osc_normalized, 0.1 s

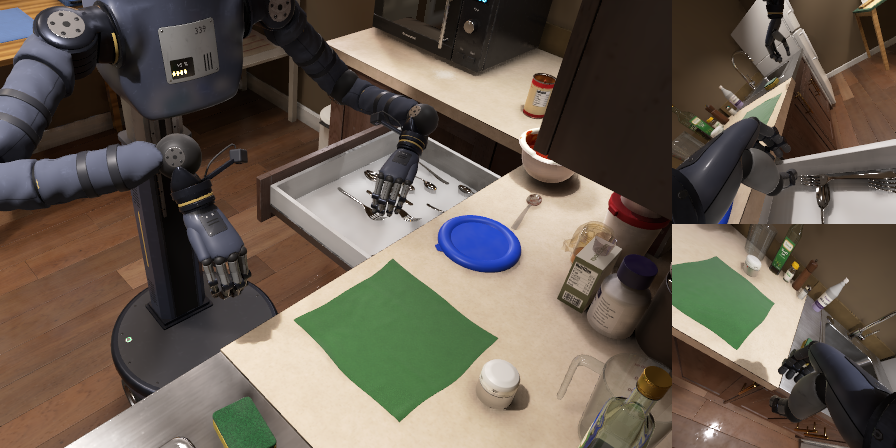R 542 -188 1023, 0 0 -100, 100 1 0, 34, tips 15 22 125, 21 71 126, 4 71 125, -12 72 122, -27 74 109. L 470 258 933, 10 -30 -95, -40 86 -31, 26, tips 15 -26 124, 21 -67 126, 4 -68 125, -13 -66 121, -27 -67 109. Base. Camera 1175 -554 1741, -56 54 -63, 65 76 7

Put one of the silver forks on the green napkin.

[0.000, 0.000, 0.000, 0.000, 0.000, 0.000, 0.30, 0.000, 0.000, 0.000, 0.000, 0.000, 0.000, 0.000, 0.000, 0.000, 0.000, 0.000, 0.000, 0.000, 0.000, 0.000, -0.027, 0.007, -0.029, -0.057, -0.021, -0.057, 0.65, 0.000, 0.000, 0.000, 0.000, 0.007, 0.002, 0.000, 0.009, 0.002, 0.000, 0.000, 0.000, 0.000, 0.000, 0.000, 0.000, 0.000, 0.000]
